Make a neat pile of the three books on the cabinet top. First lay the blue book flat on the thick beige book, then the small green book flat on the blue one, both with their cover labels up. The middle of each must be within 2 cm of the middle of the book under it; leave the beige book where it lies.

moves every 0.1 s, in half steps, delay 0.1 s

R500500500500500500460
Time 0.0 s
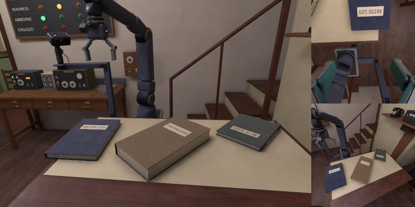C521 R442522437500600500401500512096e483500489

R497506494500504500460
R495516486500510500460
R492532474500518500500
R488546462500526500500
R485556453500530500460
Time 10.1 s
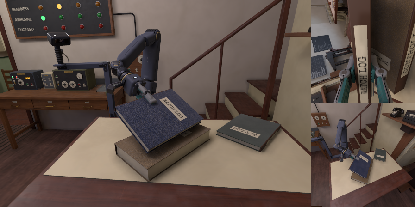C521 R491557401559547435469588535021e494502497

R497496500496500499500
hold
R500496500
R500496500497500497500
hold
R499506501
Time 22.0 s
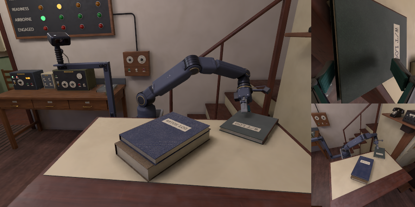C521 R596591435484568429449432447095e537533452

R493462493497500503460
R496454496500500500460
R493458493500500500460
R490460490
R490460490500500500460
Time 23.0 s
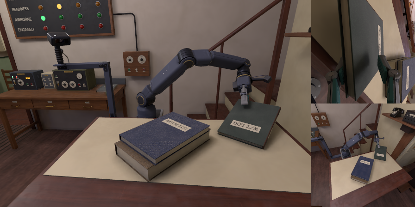C521 R590573429481564426452428450050e530525453

R482462481
R479462478
R478462477
R478460474
R478464474e472476511
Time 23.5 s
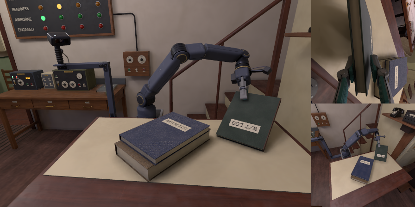C521 R585563423481564426452428450027e523519453

R485478484
hold
hold
R500500500500500500473
hold
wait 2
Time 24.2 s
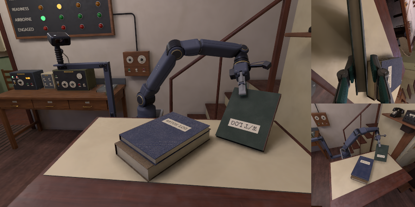C521 R582558420481564426452428450027e519516455

hold
hold
hold
hold
hold
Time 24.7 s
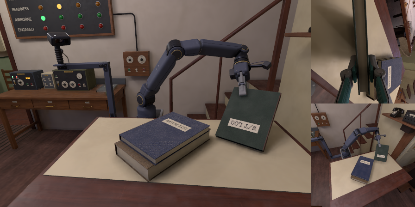C521 R582558420480564426453428450017e519516455

hold
hold
hold
R499480501
R496458501500500500500
R490430498497498503500
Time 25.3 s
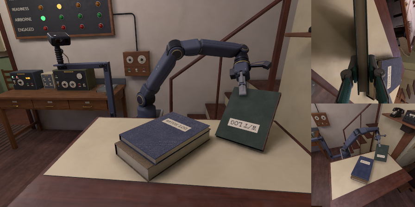C521 R582557420480565426453428449017e518516455

R480414500497496506500
R456422501491500508500
R431446500489502511500e447462537
R412474499486506514500
R401494499483508514500
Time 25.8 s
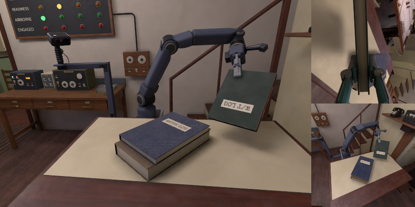C521 R572539420477561424457424451017e510510462

R400510500483508514500
R402520500486508514500
R404528499486510514500
R405532500486510514500
R412534502487508513500
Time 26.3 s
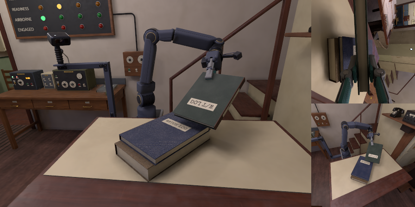C521 R545542419466547419465413465017e492501477

R419532500487508513500
R439526501490506510500
R459518501491504506500
R479508501
hold
